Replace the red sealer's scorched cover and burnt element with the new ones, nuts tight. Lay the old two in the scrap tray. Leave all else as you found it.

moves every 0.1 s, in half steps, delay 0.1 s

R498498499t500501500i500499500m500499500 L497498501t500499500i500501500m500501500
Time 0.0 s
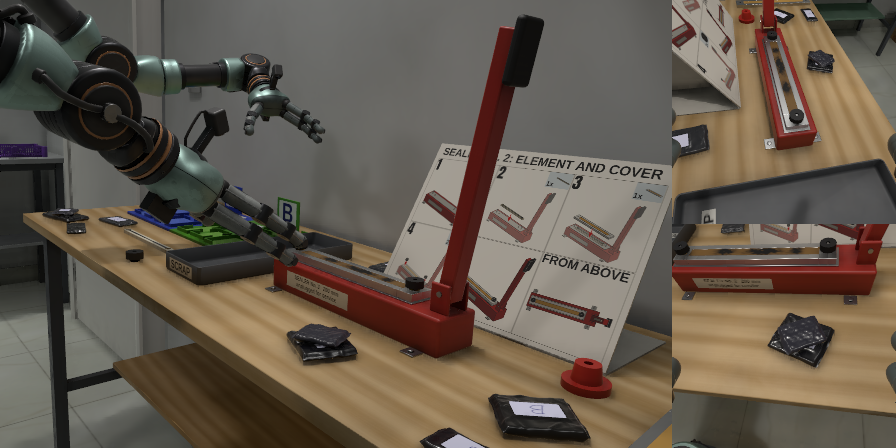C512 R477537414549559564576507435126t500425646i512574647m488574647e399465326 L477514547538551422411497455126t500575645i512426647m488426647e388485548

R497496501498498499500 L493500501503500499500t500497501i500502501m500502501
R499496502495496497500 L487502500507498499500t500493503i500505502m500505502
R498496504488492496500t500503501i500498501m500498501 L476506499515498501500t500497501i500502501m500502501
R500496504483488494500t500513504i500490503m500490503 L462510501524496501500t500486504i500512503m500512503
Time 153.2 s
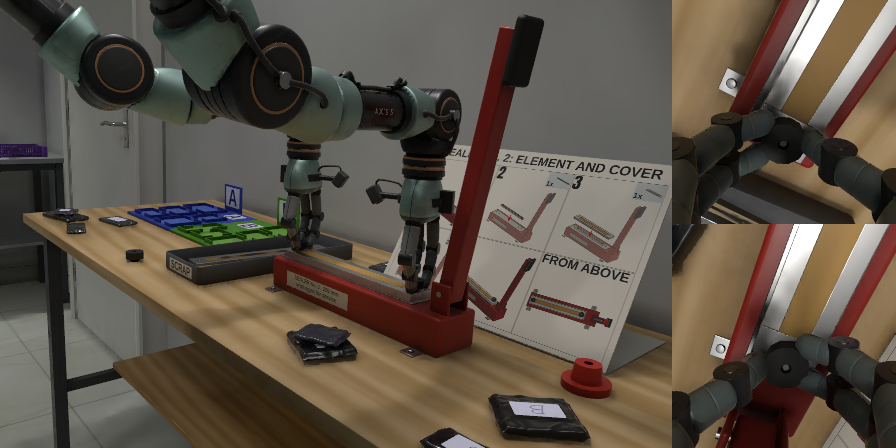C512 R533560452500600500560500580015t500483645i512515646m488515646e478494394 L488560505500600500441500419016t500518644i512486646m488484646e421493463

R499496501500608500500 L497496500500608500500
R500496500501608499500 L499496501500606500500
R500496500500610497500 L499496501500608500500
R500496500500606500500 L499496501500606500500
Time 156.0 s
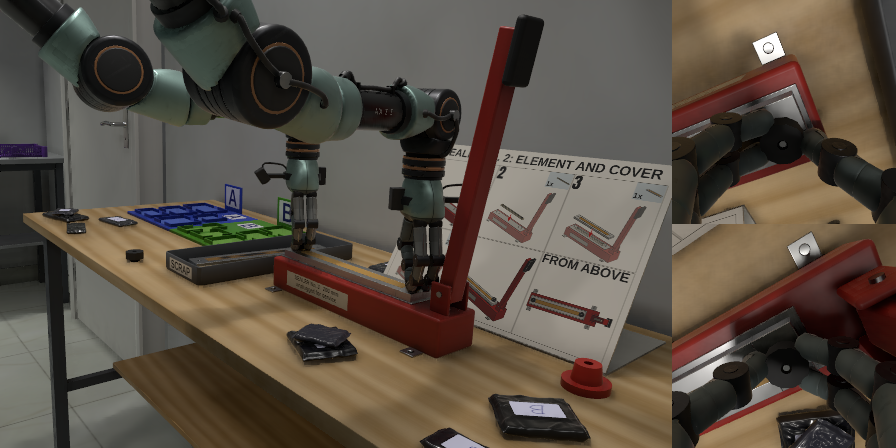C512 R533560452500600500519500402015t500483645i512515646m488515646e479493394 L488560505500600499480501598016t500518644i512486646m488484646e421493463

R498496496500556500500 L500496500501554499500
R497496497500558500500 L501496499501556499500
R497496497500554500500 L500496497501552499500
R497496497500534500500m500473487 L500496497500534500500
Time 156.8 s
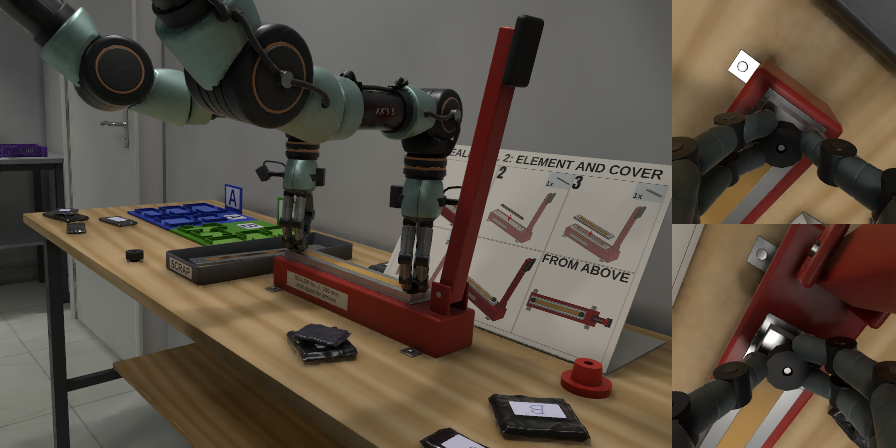C512 R533560452500600500471500404016t500483645i512514646m488517646e479493394 L488560506499600499527501596015t500518644i512488646m488483646e421493463

R493496496500526500500 L503496494501516499500
R491496497500542500500 L503496494501528499500
R490496499501532501500 L503496494501532499500
Rt500533481i500482491m500469485 L501496496501532499500
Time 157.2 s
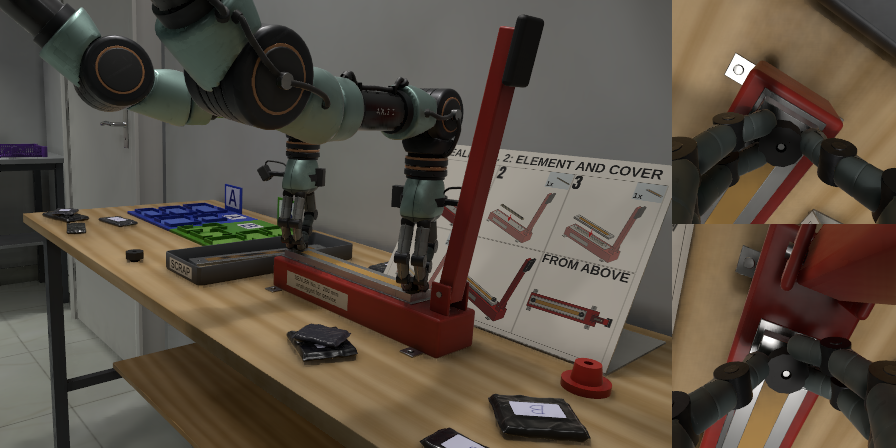C512 R534560452501600500452500412013t500484644i512510645m488518646e479493393 L488560506500600500541500591015t500517644i512486646m488484645e421493463

L498496496500520500500
Lt500470484i500525488
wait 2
Lt500484493i500514494m500514494
Lt500499500i500501500m500501500
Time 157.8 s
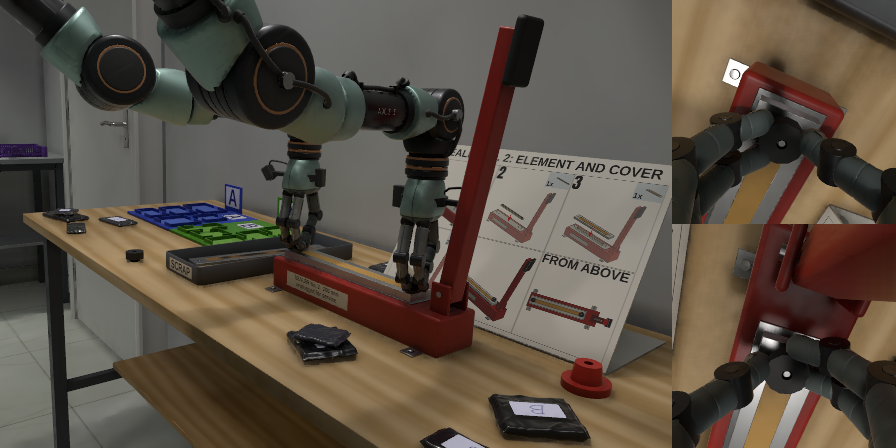C512 R534560452500600500452500413013t500484644i512510645m488518646e479493394 L488560505499600500549501587016t500518644i512485646m488485646e421493463

Lt500501500i500499500m500499500
Lt500502500i500498500m500497500
Lt500503500i500497500m500496500
Lt500507500i500491500m500492500
Lt500508501i500489500m500491501
Rt500532481i500483491m500468483 Lt500505501i500490500m500493501
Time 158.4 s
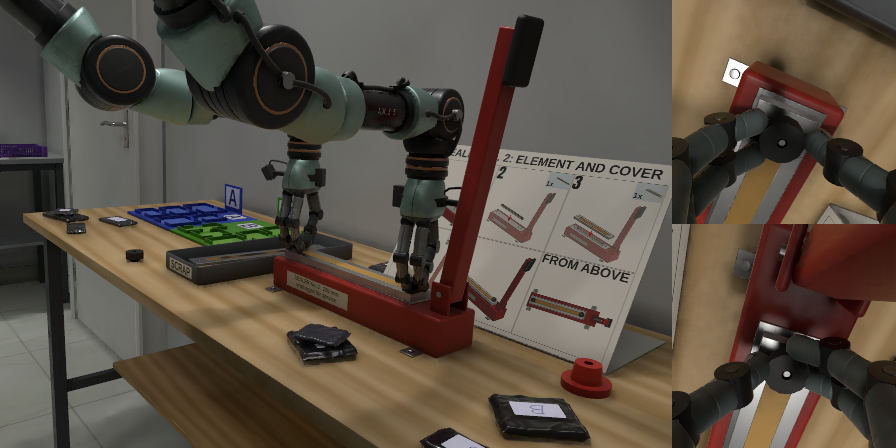C512 R534560452500600500452500413013t500484644i512510645m488518646e479493394 L488560505499600500549500587025t500522644i512481647m488480646e421493463

Li500496500m500497501
Li500501500m500499500
L496496499501496499500i500502500
L496498499501488499500
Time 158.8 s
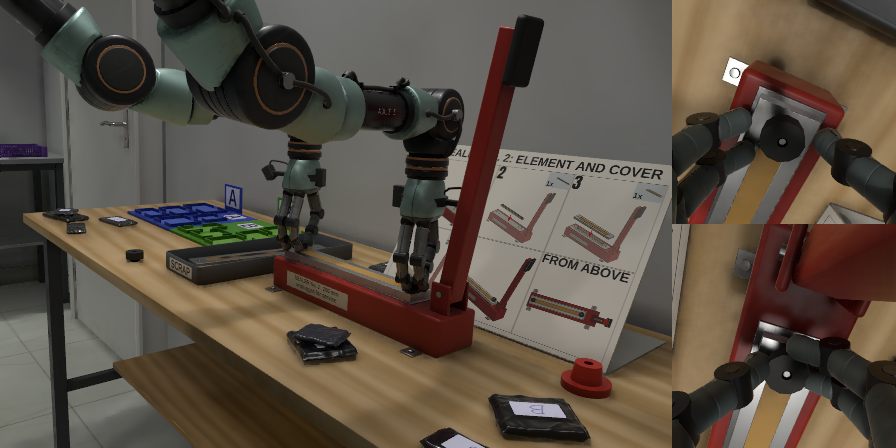C512 R534560452500600500452500413013t500484644i512510645m488518646e479493394 L488560505499600500549501587037t500527645i512473647m488474647e421493463

L496498499499464499500
L496496499499430499500
L494496500500406500500
L494496497500396500500
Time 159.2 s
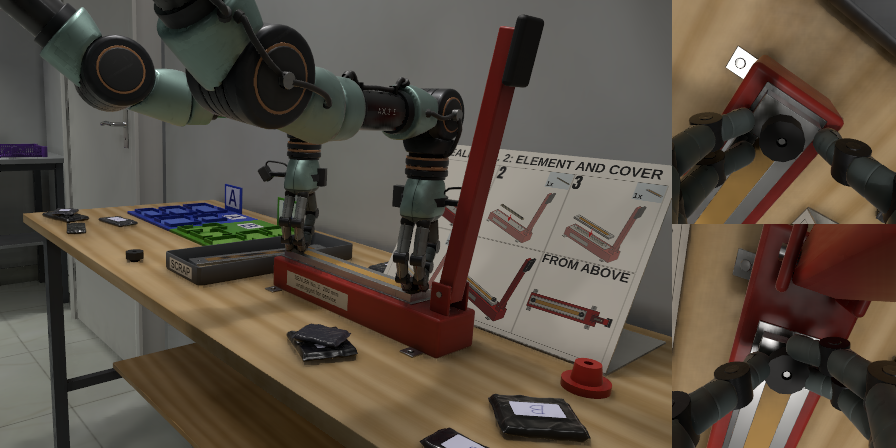C512 R534560452500600500452500413013t500484644i512510645m488518646e479493394 L489560505500600500514500599036t500527645i512474647m488474646e421493463

L494496497500394500500
L496498499500396500500
L496498499500398500500
Ri500484492 L496496499500396500500
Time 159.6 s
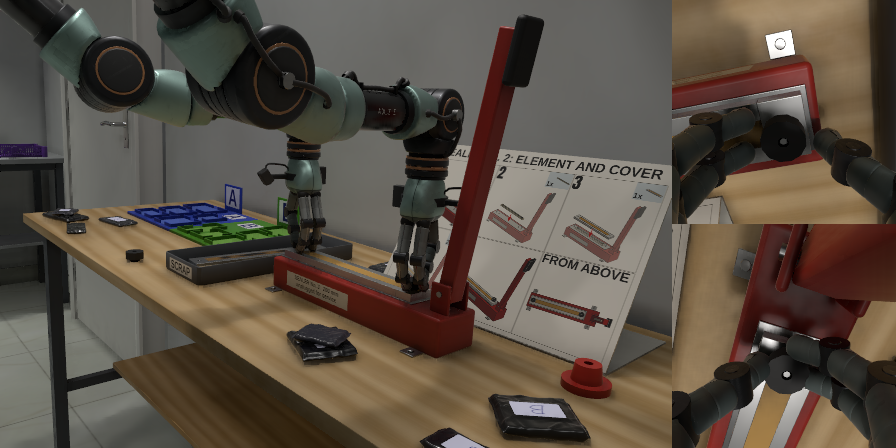C512 R534560452500600500452500413013t500484644i512510645m488518646e479493394 L489560505500600500440500580036t500527645i512474646m488474646e421493463

L494496497500396500500
L496496499500396500500
L496498499500418500500
L496496499500460500500
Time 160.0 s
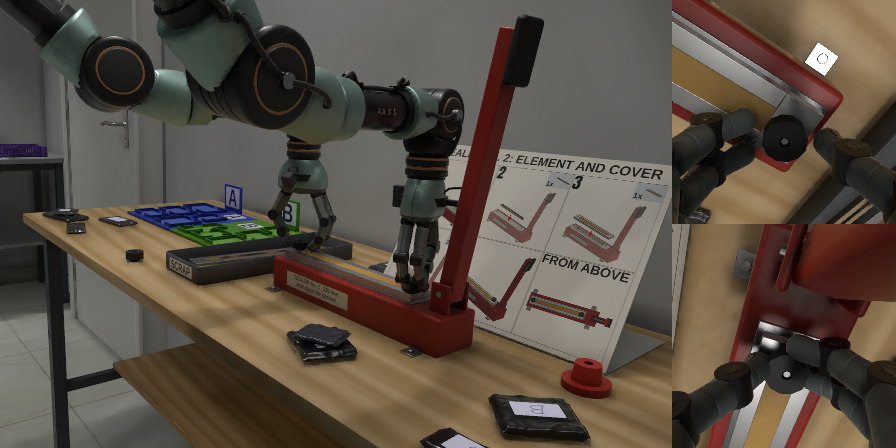C512 R534560452500600500452500413013t500484644i512510645m488518646e479493394 L488560505500600500403500525036t500527645i512474647m488474646e421493463

hold
hold
L496498499501500499500t500496500i500504500m500504500
Li500505500
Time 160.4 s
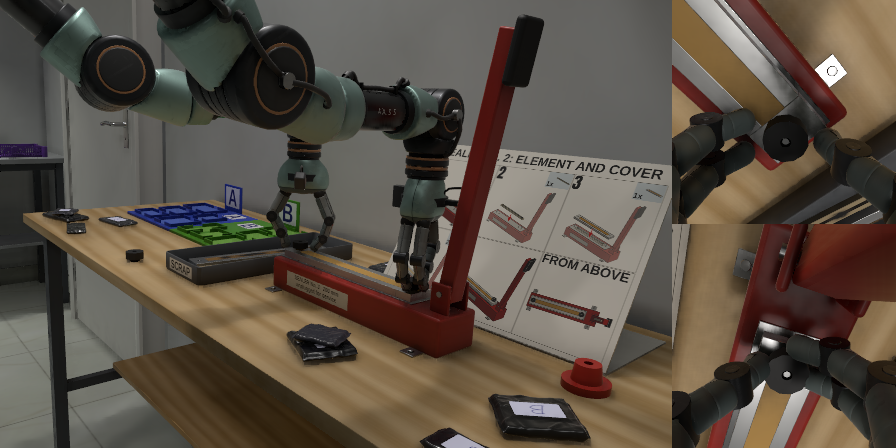C512 R534560452500600500452500413013t500484644i512510645m488518646e479493394 L488560505500600500400500508036t500527645i512474647m488474646e421493463

Lt500495500i500505500m500505500
Lt500495500i500505500m500505500
Lt500501500i500505500m500504500
Lt500501500i500505500m500505500
